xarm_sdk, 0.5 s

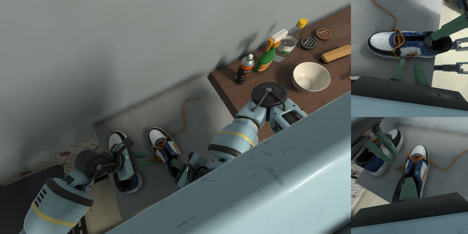R 387 -8 116, 64 28 -72, 40 -92 0, 0. L 461 75 109, -22 -49 -84, -97 19 14, 26. Base. Camera 307 -37 744, 33 -11 -94, -59 -80 -11
right.set_servo_cartesian([387.4, -7.9, 116.3, 179.9, -44.0, 23.5])
right.set_gripper_position(0)
left.set_servo_cartesian([461.5, 74.9, 109.0, 170.4, -31.3, -96.3])
left.set_gripper_position(201)
base.move(0.0, 0.0, 0.0)

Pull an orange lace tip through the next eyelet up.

right.set_servo_cartesian([387.6, -8.1, 116.2, 179.9, -44.0, 23.5])
left.set_servo_cartesian([454.0, 83.4, 76.4, 179.4, -28.1, -89.5])
